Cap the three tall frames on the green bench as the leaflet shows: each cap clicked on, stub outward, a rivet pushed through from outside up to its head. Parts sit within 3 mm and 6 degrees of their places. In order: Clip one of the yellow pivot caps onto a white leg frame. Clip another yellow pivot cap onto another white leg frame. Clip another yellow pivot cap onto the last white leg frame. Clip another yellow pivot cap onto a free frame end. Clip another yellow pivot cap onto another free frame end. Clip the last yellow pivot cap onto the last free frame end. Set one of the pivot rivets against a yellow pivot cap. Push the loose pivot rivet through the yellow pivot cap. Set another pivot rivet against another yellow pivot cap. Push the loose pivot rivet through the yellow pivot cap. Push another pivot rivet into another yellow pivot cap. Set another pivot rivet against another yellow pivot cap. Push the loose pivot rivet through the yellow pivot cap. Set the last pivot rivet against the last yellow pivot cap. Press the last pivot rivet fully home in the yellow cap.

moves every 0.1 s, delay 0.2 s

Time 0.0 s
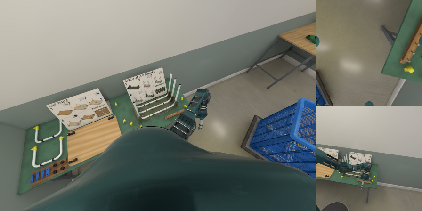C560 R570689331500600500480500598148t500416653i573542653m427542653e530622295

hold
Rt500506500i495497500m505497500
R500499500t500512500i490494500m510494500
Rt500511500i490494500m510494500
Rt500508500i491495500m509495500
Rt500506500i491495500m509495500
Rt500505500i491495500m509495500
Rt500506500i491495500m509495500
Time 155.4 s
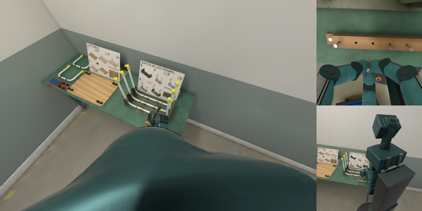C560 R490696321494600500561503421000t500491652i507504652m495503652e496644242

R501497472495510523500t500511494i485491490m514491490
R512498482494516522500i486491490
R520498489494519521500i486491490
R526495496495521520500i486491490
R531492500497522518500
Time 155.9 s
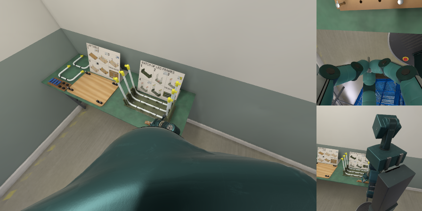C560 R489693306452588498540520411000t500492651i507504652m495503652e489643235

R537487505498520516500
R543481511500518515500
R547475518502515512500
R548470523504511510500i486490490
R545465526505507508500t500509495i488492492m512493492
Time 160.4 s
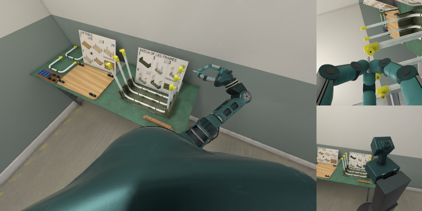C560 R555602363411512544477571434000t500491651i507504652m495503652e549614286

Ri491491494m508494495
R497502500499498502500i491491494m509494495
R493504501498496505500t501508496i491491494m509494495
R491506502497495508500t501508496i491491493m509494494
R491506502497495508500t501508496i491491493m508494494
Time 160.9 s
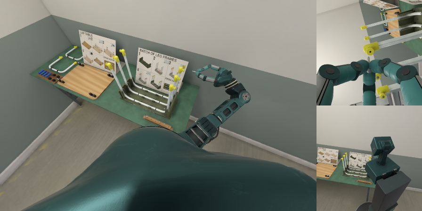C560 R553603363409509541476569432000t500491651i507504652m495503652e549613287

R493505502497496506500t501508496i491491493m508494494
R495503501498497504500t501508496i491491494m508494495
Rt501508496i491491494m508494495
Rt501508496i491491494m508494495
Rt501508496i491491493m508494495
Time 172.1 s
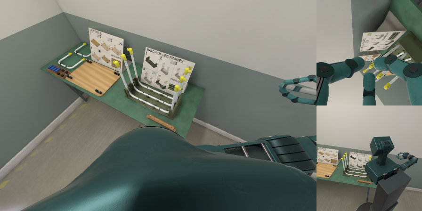C560 R628582322455549575443549434017t500483653i515508652m485508653e580575258

B500500566
R499500501 B500500571
B500500575
B500500580
B500500583
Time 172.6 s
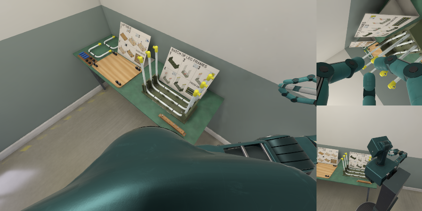C560 R628582322455549575443549434017t500483653i515508652m485508653e580576259

B500500584
B500500585
B500500584
R499499500 B500500582
B500500578
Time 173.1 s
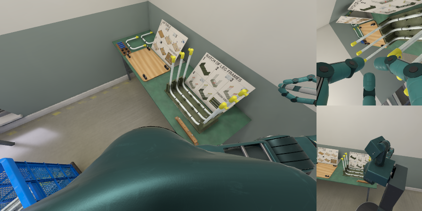C560 R628582322455549575443549434017t500483653i515508652m485508653e580576259

B500500575
B500500568
B500500563
R501500499 B500500556
B500500547
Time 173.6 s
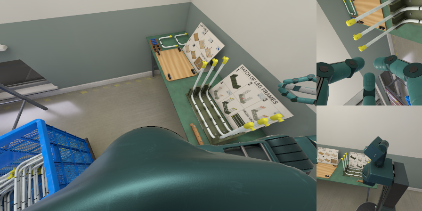C560 R628582323455549575443549434017t500483653i515508652m485508653e580576257

B500500538
B500500530
R500500499 B500500521
R500500499 B500500511
R501500498 B502500502
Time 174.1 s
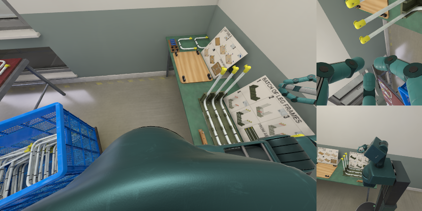C560 R628582322455549575443549434017t500483653i515508652m485508653e580575259

B507500497
B515500494
B523500491
B530500489
B537500486
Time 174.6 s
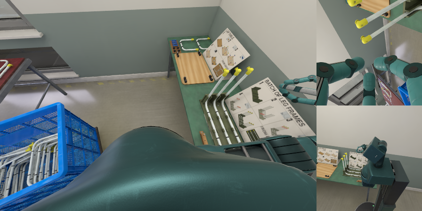C560 R628582322455549575443549434017t500483653i515508652m485508653e580575259

B544499484
B550499482
B556499482
B560499481
B565499478
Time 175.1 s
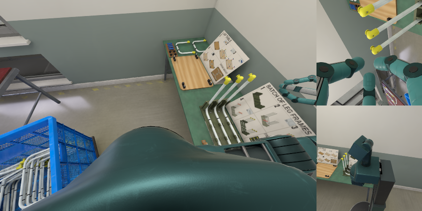C560 R628582322455549575443549434017t500483653i515508652m485508653e580575257

B568498477
B571498475
B573498476
B575498477
B575498476
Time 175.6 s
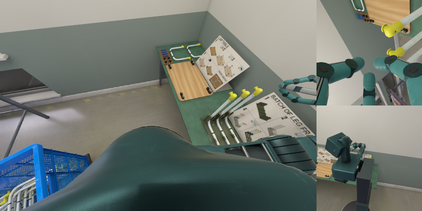C560 R628582322455549575443549434017t500483653i515508652m485508653e580575259

B574498475
B573498476
B571498477
B568499478
B564499479
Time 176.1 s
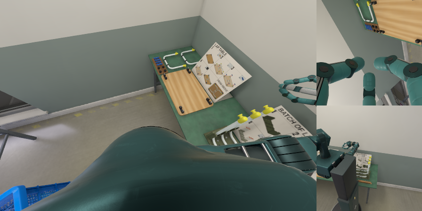C560 R628582322455549575443549434017t500483653i515508652m485508653e580575258

B561499479
B555499481
B550499483
B544499485
B537499488
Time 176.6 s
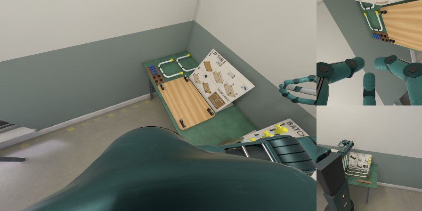C560 R628582322455549575443549434017t500483653i515508652m485508653e580575256

B530500491
B523500494
B515500495
B507500496
R500499498
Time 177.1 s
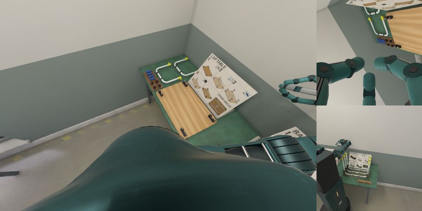C560 R628582322455549575443549434017t500483653i515508652m485508653e580575258

hold
hold
hold
hold
B500500499
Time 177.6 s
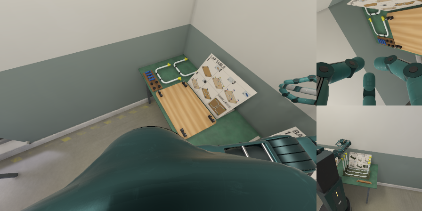C560 R628582322455549575443549434017t500483653i515508652m485508653e580575258

B500500494
B501500485
B502500474
R501500499 B503500464
B503500455
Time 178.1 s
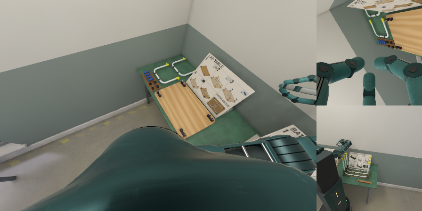C560 R628582322455549575443549434017t500483653i515508652m485508653e580575258

B504500446
B505500439
R500500499 B505500433
B505500427
R500500499 B505500422
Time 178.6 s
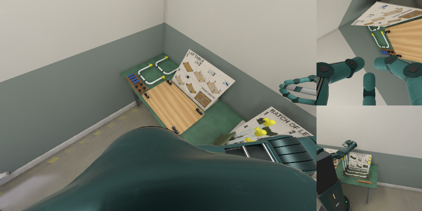C560 R629582322455549575443549434017t500483653i515508652m485508653e580574258

B506500419
B506500417
B506500416
B506500416
B506500417
